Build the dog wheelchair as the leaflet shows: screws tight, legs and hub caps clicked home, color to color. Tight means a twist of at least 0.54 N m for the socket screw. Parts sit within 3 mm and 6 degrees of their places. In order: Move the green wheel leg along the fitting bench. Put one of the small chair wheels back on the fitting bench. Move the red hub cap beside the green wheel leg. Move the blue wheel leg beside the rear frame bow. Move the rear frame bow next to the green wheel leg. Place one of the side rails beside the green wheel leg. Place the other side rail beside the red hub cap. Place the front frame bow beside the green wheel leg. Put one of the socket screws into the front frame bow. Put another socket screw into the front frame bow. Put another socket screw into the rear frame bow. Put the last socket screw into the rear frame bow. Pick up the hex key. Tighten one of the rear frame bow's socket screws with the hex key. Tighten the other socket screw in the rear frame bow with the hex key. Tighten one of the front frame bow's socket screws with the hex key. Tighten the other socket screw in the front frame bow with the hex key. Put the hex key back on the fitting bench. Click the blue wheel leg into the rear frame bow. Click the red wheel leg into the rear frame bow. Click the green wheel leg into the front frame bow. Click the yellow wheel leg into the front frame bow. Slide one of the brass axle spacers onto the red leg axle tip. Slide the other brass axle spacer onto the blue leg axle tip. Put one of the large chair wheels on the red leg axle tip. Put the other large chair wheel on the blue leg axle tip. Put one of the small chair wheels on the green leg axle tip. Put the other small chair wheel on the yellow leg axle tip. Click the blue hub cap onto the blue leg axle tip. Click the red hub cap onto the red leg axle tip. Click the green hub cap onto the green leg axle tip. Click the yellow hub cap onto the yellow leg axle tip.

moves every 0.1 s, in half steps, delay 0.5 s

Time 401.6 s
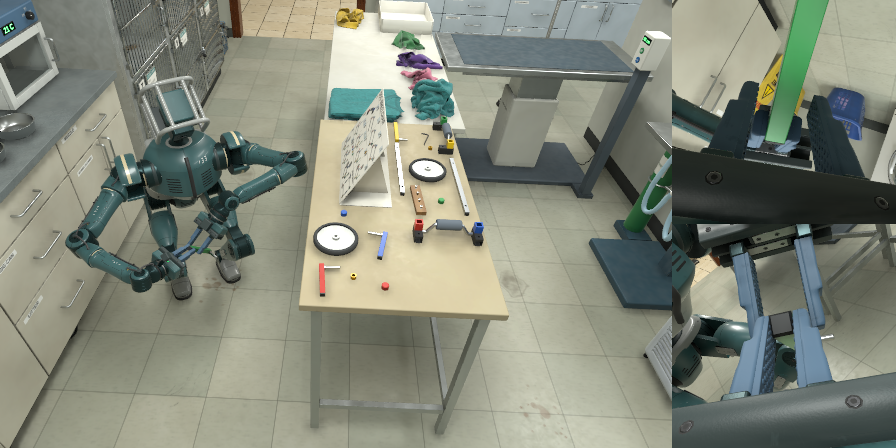C541 R382794549552513584580528447015e291787543 L384799551445565447581526447038e471753629

R498586441480526525500
R490596435478528529500
R481602435478528532500
R473602437478526535500e486492503
R464602443478524535500e483488503
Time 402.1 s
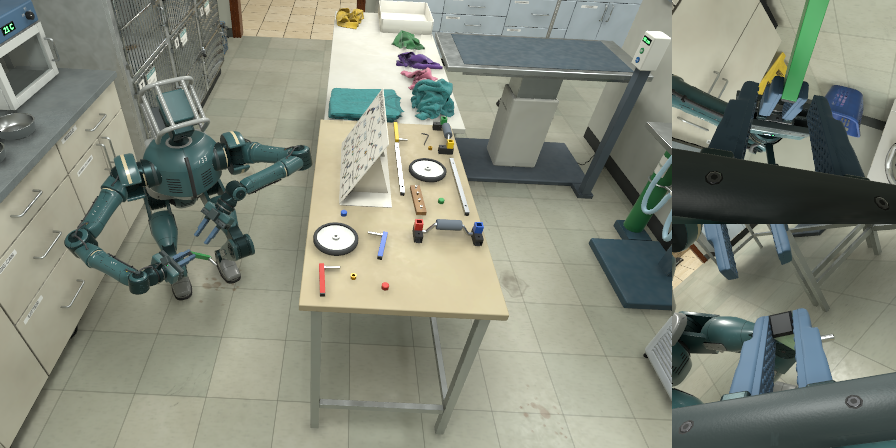C541 R383803544558523578572531438015e289786543 L391791558445564447581526447038e475752639

R454600453480522536500
R445600461484520538500
R440600472485518539500
R432602482487518541500
R429596496490516541500
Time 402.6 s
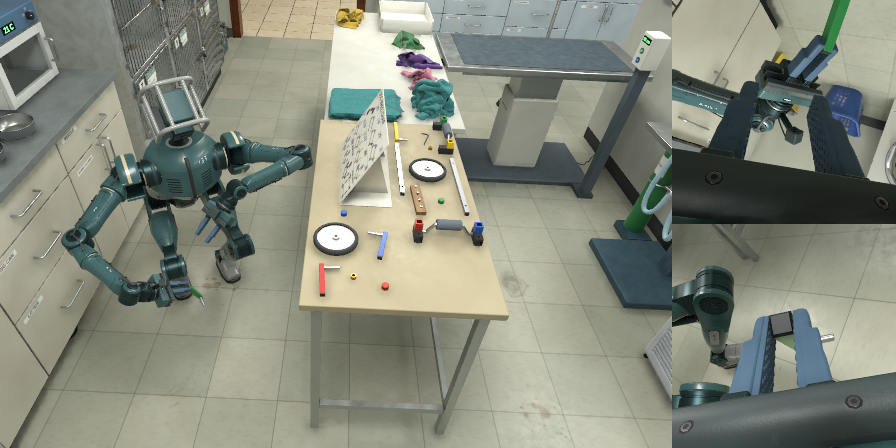C541 R377830527562555555544534417015e286785543 L391791558445565447581526447038e475752639

R425594506491514542500
R423588519494512542500
R423584527495512541500
R423582536497510540500e494500503
R423580544498510538500
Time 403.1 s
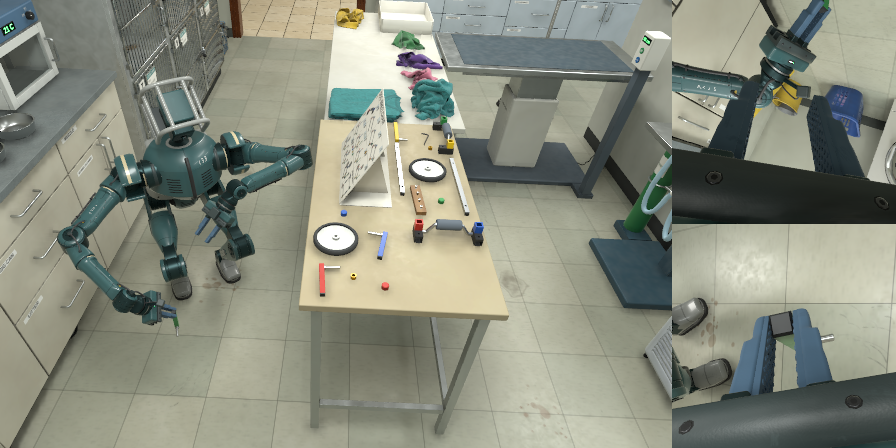C541 R360857521544582537517533407015e281785545 L391791558445565447581526447038e475752639

R424574548498510538500
R424570551498512538500
R424568557498510535500
R426568558497510534500
R426566561495510532500
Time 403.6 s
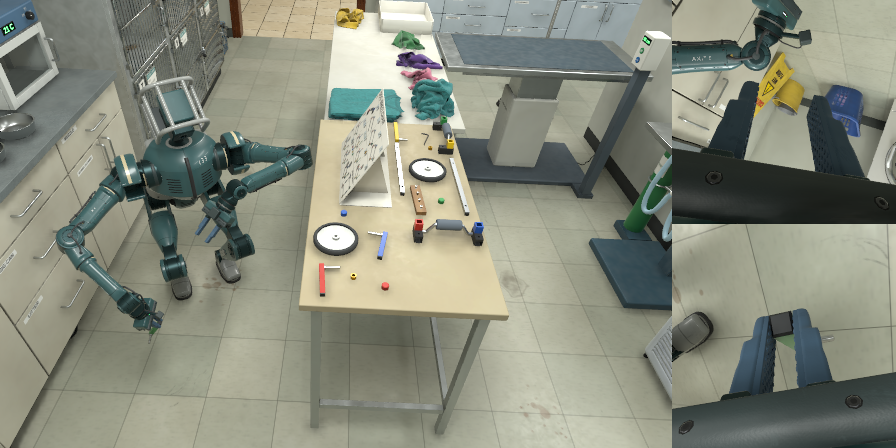C541 R339880529514594530494531405015e279786546 L391791558445565447581526447038e475752639

R426564561495510532500
R426562561494510531500e513526504
R427560560493508530500e511534509
R426560561491506528500e501546518
R426560561491506528500e501552524
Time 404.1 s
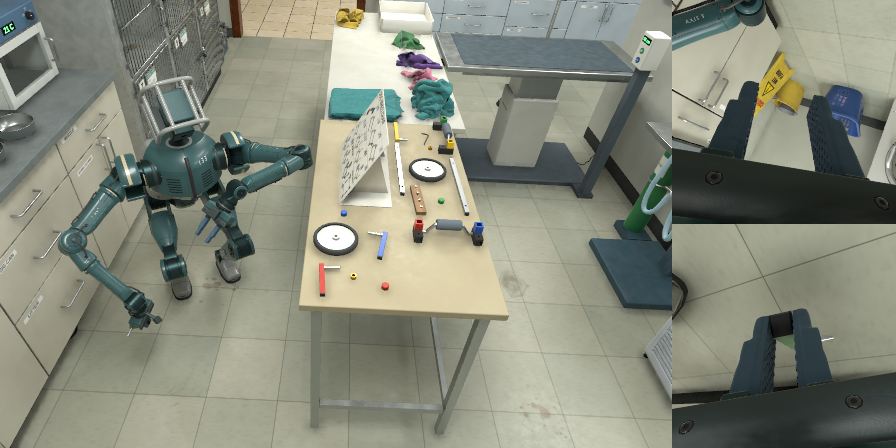C541 R318899545485595528476524406015e279791548 L391791558445565447581526447038e475752639

R426560561488506528500e498554530
R426558561486504525500e500554531
R428554558487502521500
R436548551487500518500
R443542547488498517500e500544534
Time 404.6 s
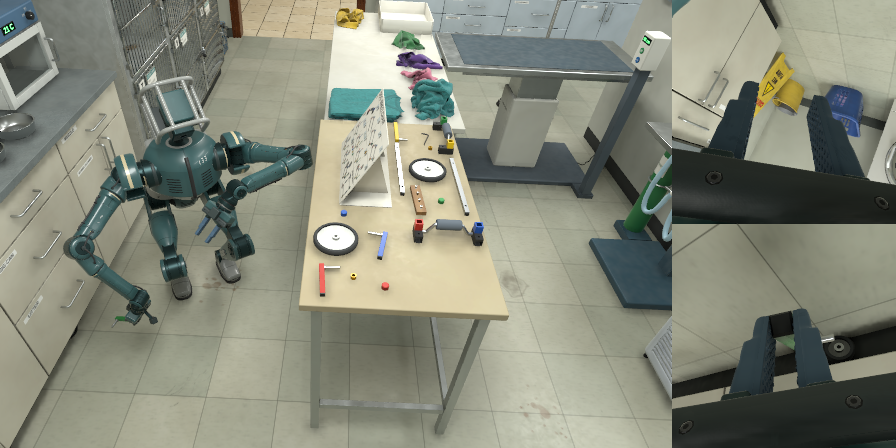C541 R296917563459589522464507407015e280802551 L391791558445565447581526447038e475752639

R450536543490498513500e494542537
R459528535491498511500e497532531
R467522529491498508500
R481514518
R491506508
